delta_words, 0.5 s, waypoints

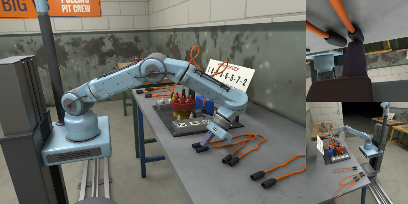R 184 414 687, -59 78 -18, 28 -1 -96, 0. Base. Camera 1297, -1 33 94, 100 3 0

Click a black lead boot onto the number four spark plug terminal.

R left 1 away 1 tipaway 1 ccw 1 open 21 B500500500
